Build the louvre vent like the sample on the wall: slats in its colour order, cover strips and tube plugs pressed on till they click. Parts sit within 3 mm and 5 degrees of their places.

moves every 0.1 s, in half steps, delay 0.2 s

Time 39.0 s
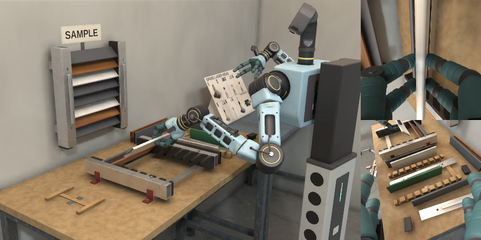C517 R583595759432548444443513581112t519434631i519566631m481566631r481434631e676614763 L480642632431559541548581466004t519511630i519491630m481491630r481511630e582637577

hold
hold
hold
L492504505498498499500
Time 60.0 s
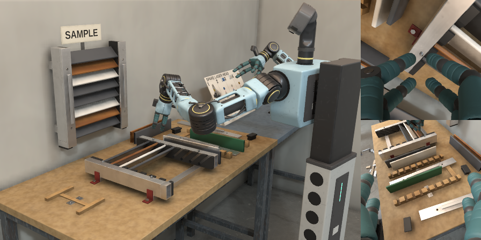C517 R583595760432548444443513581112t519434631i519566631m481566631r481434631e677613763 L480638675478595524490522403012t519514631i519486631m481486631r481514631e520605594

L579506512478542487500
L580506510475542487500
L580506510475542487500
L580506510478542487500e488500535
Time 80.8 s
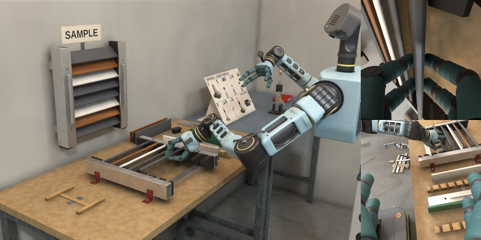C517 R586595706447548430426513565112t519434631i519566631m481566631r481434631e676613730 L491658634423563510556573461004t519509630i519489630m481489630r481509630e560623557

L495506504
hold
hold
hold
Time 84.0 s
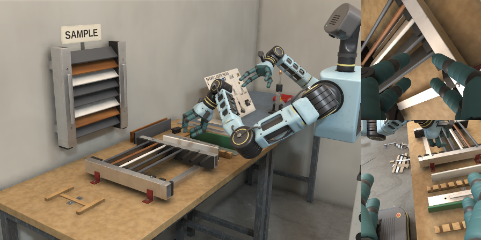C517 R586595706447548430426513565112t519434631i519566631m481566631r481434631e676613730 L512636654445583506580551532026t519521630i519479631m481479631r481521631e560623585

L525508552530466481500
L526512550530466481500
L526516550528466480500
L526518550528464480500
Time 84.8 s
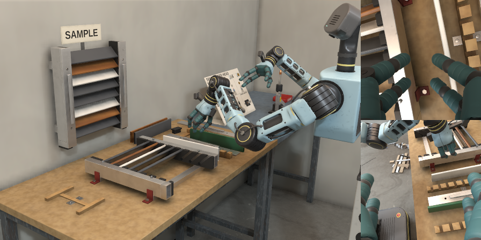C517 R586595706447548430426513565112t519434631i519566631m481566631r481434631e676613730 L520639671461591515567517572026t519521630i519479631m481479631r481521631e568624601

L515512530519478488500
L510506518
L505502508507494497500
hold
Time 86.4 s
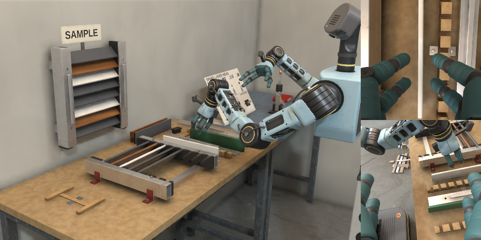C517 R586595706447548430426513565112t519434631i519566631m481566631r481434631e676613730 L522646679467592522555500583026t519521630i519479631m481479631r481521631e572626604

L485564505500500500500e501502498
L493556500e500504496
L497548498
L499540497
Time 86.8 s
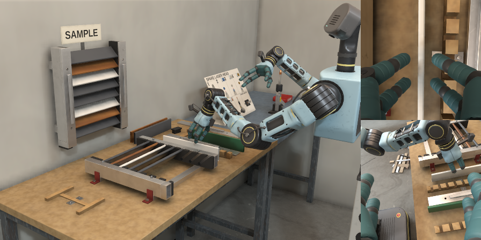C517 R586595706447548430426513565112t519434631i519566631m481566631r481434631e676613730 L519656681467592521555500584026t519521630i519479631m481479631r481521631e573626604

L501532498
L502522497
hold
hold
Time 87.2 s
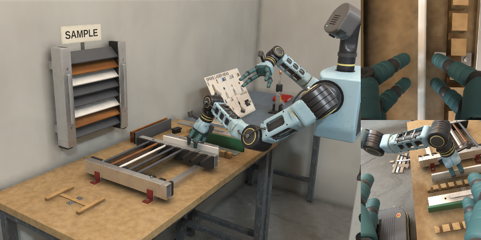C517 R586595706447548430426513565112t519434631i519566631m481566631r481434631e676613730 L518663681467592521555500584026t519521630i519479631m481479631r481521631e573628603

Lt500496500i500504500m500505500r500495500
hold
Li500504500r500495500
Lt500496500i500504500m500505500r500495500
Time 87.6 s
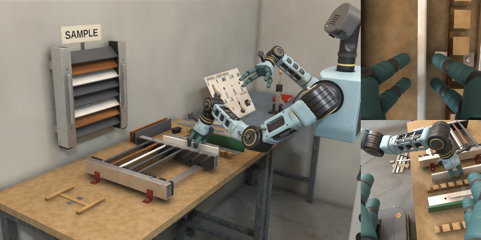C517 R586595706447548430426513565112t519434631i519566631m481566631r481434631e676613730 L518664681467592522555500583022t519519630i519481631m481481631r481519631e573628603

Li500504500m500505500r500495500
Lt500496500i500504500m500505500r500495500
Lt500496500i500504500m500505500r500495500
Li500504500m500505500r500495500
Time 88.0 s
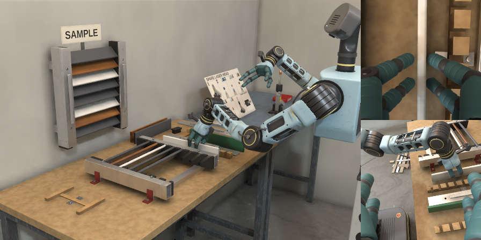C517 R586595706447548430426513565112t519434631i519566631m481566631r481434631e676613730 L518664681467592522555500583013t519515630i519485631m481486631r481513631e573628603

Lt500496501i500504501m500500499r500500499
Lt500501500i500501500m500502499r500497499
Lt500493497i500512495m500514494r500486494
Lt500486492i500523487m500525487r500475487
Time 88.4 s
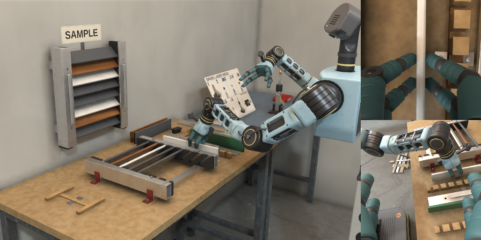C517 R586595706447548430426513565112t519434631i519566631m481566631r481434631e676613730 L518664681467592522555500583008t519512631i519488632m481488631r481512631e573628603

Lt500481490i500529482m500531482r500469481
hold
hold
L501472498
L501442498
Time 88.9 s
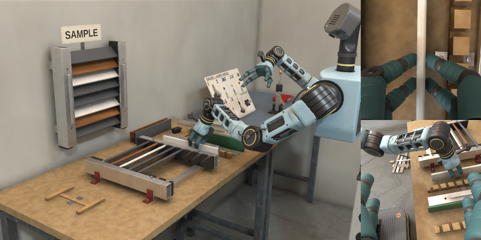C517 R586595706447548430426513565112t519434631i519566631m481566631r481434631e676613730 L518664681467592522555500583004t519510630i519490630m481490631r481510631e573628603

L501404498
L500380496500502500500
L499370483500508504500
L494378466497516510500
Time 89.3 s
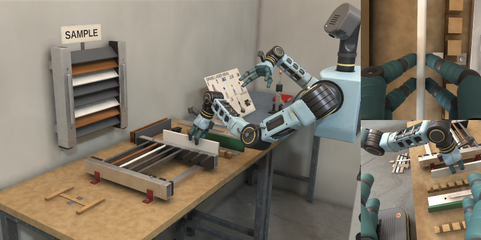C517 R586595706447548430426513565112t519434631i519566631m481566631r481434631e676613730 L518652681467592522555500583004t519510630i519490630m481490631r481510631e572625605

L491404445495526516500
L486434429493536519500e468508441
L485456419493540524500
L484466414493544524500
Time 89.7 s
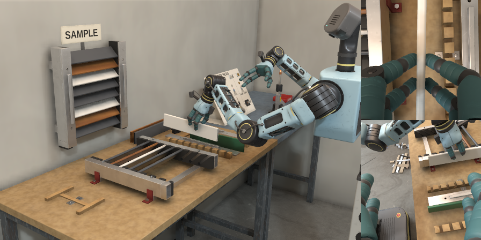C517 R586595706447548430425513565112t519434631i519566631m481566631r481434631e676613730 L517636675464590524564505576004t519510630i519490630m481490631r481510631e568623601

L486472415492544525500
L486472415492544525500
L486476415492544525500
L484478414493544524500
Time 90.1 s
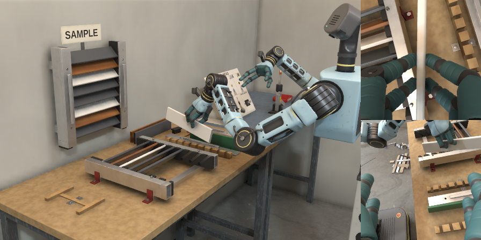C517 R586595706447548430425513565112t519434631i519566631m481566631r481434631e676613730 L514631662458585530579518559004t519510630i519490630m481490631r481510631e564627588

L484482414493544524500
L484486414493544524500
L483490415492544525500
L483494415492544525500
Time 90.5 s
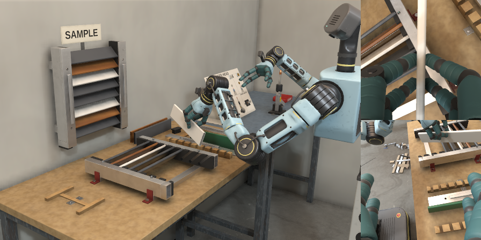C517 R586595706447548430425513565112t519434631i519566631m481566631r481434631e676613730 L511628649455581538587530538004t519510630i519490630m481490631r481510631e563629573

L485496416492542525500
L485500416492542525500
L485504416492542525500
L485508416493544524500
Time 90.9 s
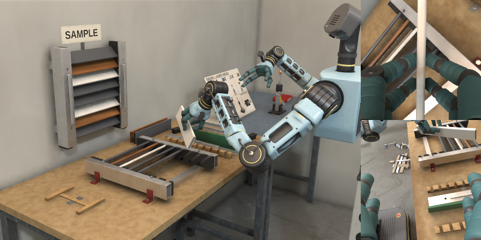C517 R586595706447548430425513565112t519434631i519566631m481566631r481434631e676613730 L508627637454576546589544516004t519510630i519490630m481490631r481510631e565629557

L485514416493544524500e535482402
L483516415493544524500
L483518415492542525500
L485520416492542525500
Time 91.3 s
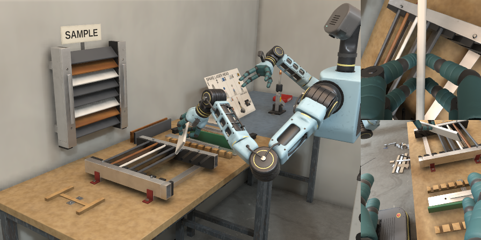C517 R586595706447548430425513565112t519434631i519566631m481566631r481434631e676613730 L505629624456572554583555493004t519510630i519490630m481490631r481510631e570627541

L485522416492542525500
L484524418493542524500
L483528423493540524500
L485536431494536522500
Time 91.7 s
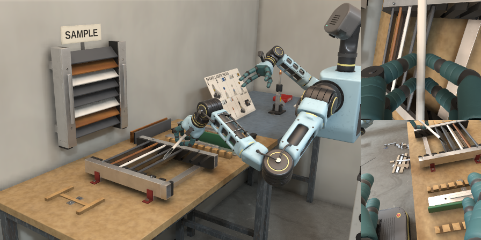C517 R586595706447548430426513565112t519434631i519566631m481566631r481434631e676613730 L503633611460569561571565473004t519510630i519490630m481490631r481510631e577625530

L492548451495526516500
L498552473
L500542488
hold
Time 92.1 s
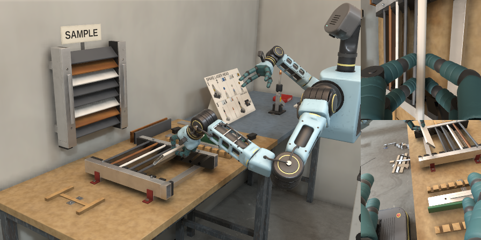C517 R586595706447548430426513565112t519434631i519566631m481566631r481434631e676613730 L501640602464567565559570461004t519510630i519490630m481490631r481510631e582626527

hold
hold
hold
hold
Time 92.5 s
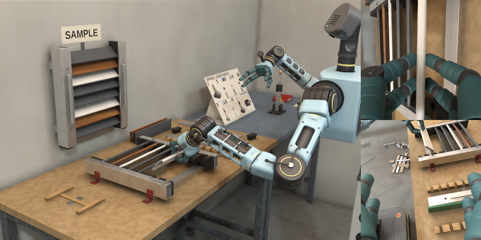C517 R586595706447548430426513565112t519434631i519566631m481566631r481434631e676613730 L500643602464567565559570460004t519510630i519490630m481490631r481510631e583627527

hold
hold
L503496502
L505496503
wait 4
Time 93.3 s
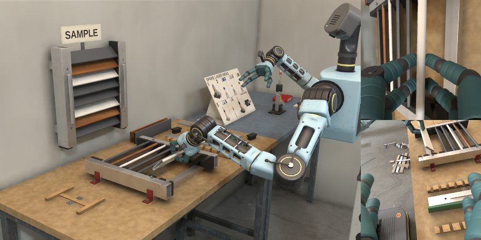C517 R586595706447548430426513565112t519434631i519566631m481566631r481434631e676613730 L501643602464567565559570460004t519510630i519490630m481490631r481510631e583627527

L494510506
L487520511501498498500
L482524515
L483522513
L488516512
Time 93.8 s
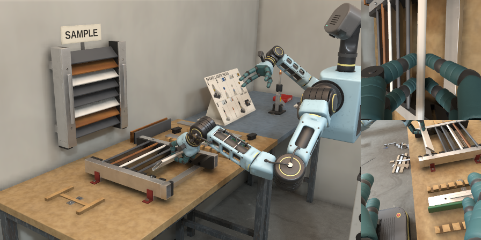C517 R586595706447548430426513566112t519434631i519566631m481566631r481434631e676613730 L500645603464567565559570460004t519510630i519490630m481490631r481510631e582628529

L492512509
L494510510503502499500
L494510510
L492512509505504499500
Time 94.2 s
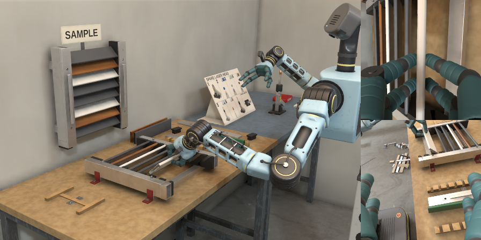C517 R586595706447548430426513565112t519434631i519566631m481566631r481434631e676613730 L497648605464567565560570461004t519510630i519490630m481490631r481510631e580628531

L489514507507506497500
L484518507
L479524511504504498500
L474532517
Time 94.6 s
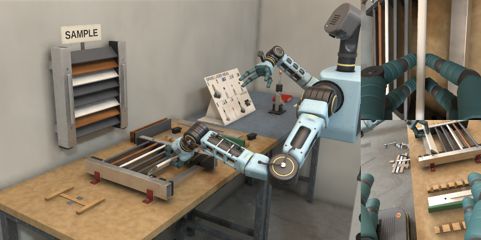C517 R586595706447548430426513565112t519434631i519566631m481566631r481434631e676613730 L495650607467566568560570461004t519510630i519490630m481490631r481510631e579629533

L467540520501502498500
L466540522
L469536521
L475530518
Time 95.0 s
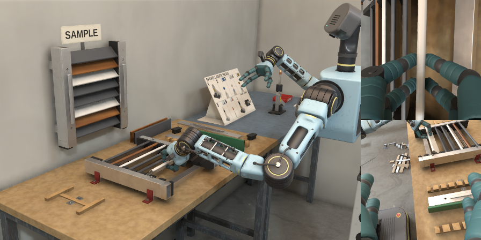C517 R586595706447548430426513566112t519434631i519566631m481566631r481434631e676613730 L491655609469565569560570461004t519510630i519490630m481490631r481510631e575630538

L481524512
L489514507
hold
hold
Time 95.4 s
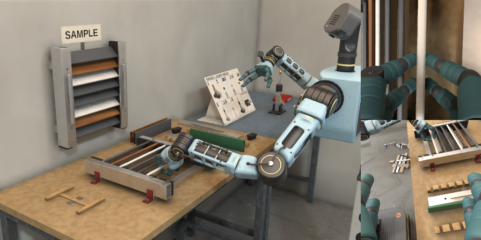C517 R586595706447548430426513566112t519434631i519566631m481566631r481434631e676613730 L486660612469565569560570461004t519510630i519490630m481490631r481510631e573631542

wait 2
Lt500487494i500522488m500523488r500477488
Lt500496499i500508497m500508497r500492497
Lt500501500i500499500m500499500r500501500
Lt500503500i500497500m500497500r500503500
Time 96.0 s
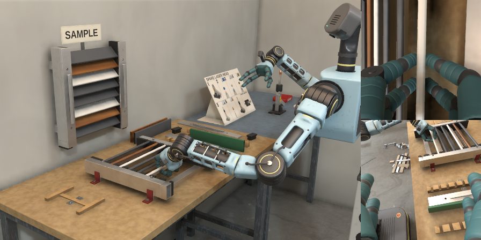C517 R586595706447548430426513565112t519434631i519566631m481566631r481434631e676613730 L486661612469565569560570461006t519512630i519489631m481489631r481511631e573631543

Lt500505500i500495500m500495500r500505500
L502500501t500506500i500493500m500493500r500507500
hold
hold
R507498497t500506500i500494500m500494500r500506500 L505494499t500501501m500499500
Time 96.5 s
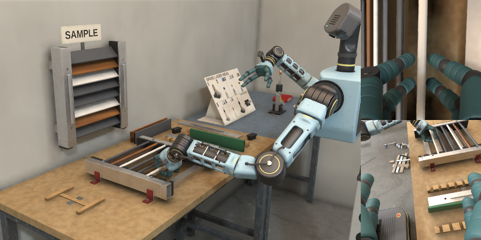C517 R586595706447548430426513565112t519434631i519566631m481566631r481434631e676613730 L486661613469565569560570461018t519518630i519483631m481483631r481517631e573631543

R522494487t500512500i500488500m500488500r500512500 L516480489
R540488475t500512500 L532460477t500503501i500497501m500498500r500502500
R565480457t500511500i500489500m500489500r500511500 L552438463i500497500
R582474444t500511500i500489500m500489500r500511500 L568422457t500502500i500498500
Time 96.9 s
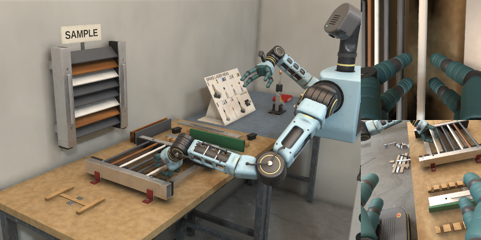C517 R588595705447548430426513566095t519445631i519556632m481556632r481444632e678613730 L488659611469565569560570461022t519519631i519481631m481481631r481519631e574630540

R584474445t500511500i500489500m500489500r500511500 L578410451
R570480453t500511500i500489500m500489500r500511500 L583404447m500499500
R546488469t500511500i500489500m500489500r500510500 L587398445
Rt500511500i500489500m500489500r500511500 L587398445
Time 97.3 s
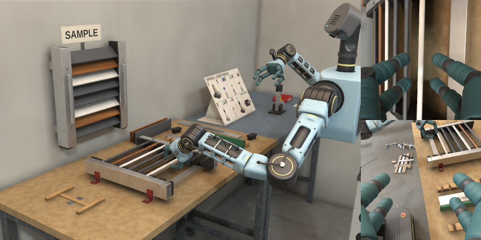C517 R600591697446548431426512566071t519458631i519544632m481544632r481456632e689613730 L498646604468565569560570461026t519521631i519479631m481479631r481521631e581628529

Rt500512500i500489500m500489500r500511500 L579408449
Rt500512500i500489500m500489500r500511500 L567426458
Rt500511499i500488499m500488499r500512499 L544452473
Rt500506499i500489499m500489499r500511499 L525474485
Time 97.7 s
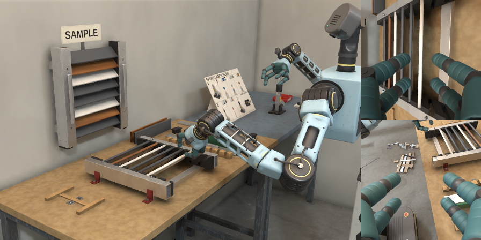C517 R603590695447548430426513566044t519472632i519532632m481532632r481468632e691613730 L511631596468565569560570461026t519521631i519479631m481479631r481521631e589626523

Rt500504500i500494500m500494500r500506500
Rt500500501i500498500m500498500r500502500
Rt500507498i500490497m500490497r500510497
Rt500501500i500498500m500498500r500502500
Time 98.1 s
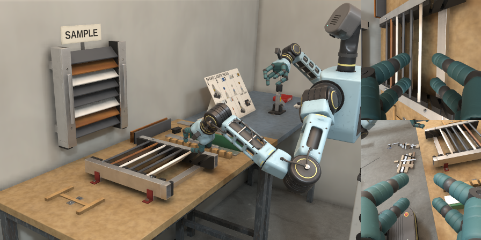C517 R603590695447548430426513565029t519478631i519523631m481523631r481477631e691613730 L513628594469565569560570461026t519521631i519479631m481479631r481521631e590626522

hold
Rr500498501
R504498500
hold
hold
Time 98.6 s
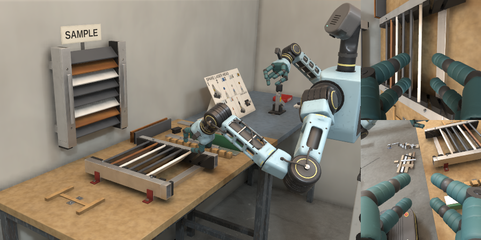C517 R603590695447548430426513565025t519480631i519521631m481521631r481479631e691613730 L514628594469565569560570461026t519521631i519479631m481479631r481521631e590626522

hold
hold
B504503500
B511508500
B519515500
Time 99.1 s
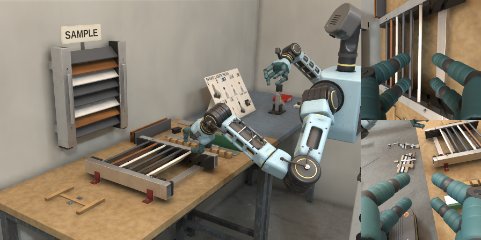C517 R603590695447548430426513565025t519479631i519521631m481521631r481479631e690613730 L513628594469565569560570461026t519521631i519479631m481479631r481521631e590626522

B527521500
B534526499
B541530499
B546534499
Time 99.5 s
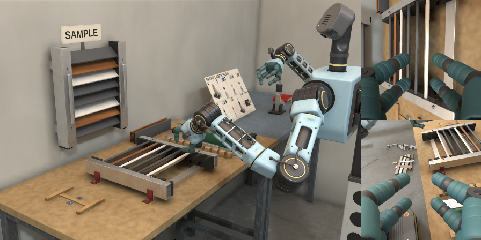C517 R590590694447548430426513566025t519479631i519521631m481521631r481479631e677613729 L500628593469565569560570461026t519521631i519479631m481479631r481521631e576626521

B550538500
B552540499
B554542499
R502498497 B556542499
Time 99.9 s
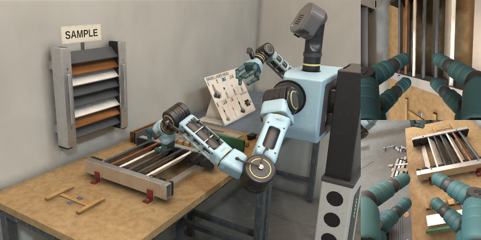C517 R563590693447548430426513566025t519479631i519521631m481521631r481479631e651613728 L474628592469565569560570461026t519521631i519479631m481479631r481521631e550626520

B556542500
B554541499
B551539499
B547536499
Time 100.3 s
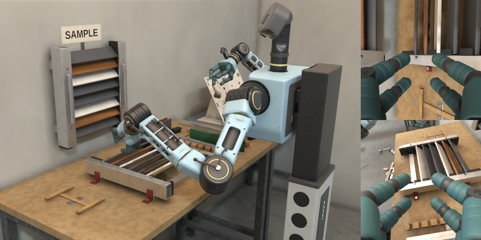C517 R534590691446548430426513566025t519479631i519521631m481521631r481479631e622613726 L444628591470565569560570460026t519521631i519479631m481479631r481521631e521626518

B542532500
B536527500
B530522500
B523517499
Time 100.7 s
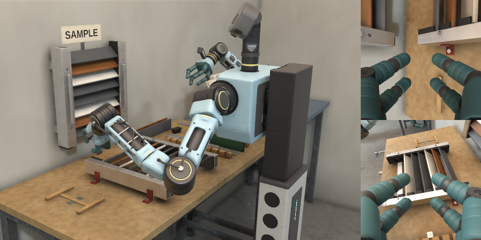C517 R511590690446548431426513566025t519479631i519521631m481521631r481479631e600613725 L421629590470565569560570460026t519521631i519479631m481479631r481521631e498626517

B515512499
B507506500
hold
hold
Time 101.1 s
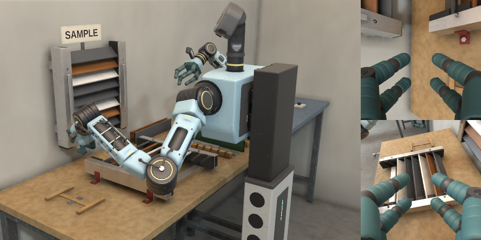C517 R502590690446548431426513566025t519479631i519521631m481521631r481479631e591613724 L412629589470565569560570460026t519521631i519479631m481479631r481521631e489626517

hold
hold
hold
hold
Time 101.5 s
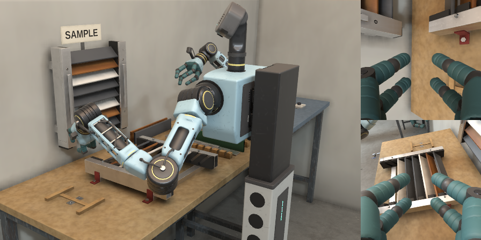C517 R503590690446548430426513566025t519479631i519521631m481521631r481479631e591613724 L413628590470565569560570460026t519521631i519479631m481479631r481521631e489626517

hold
hold
hold
hold
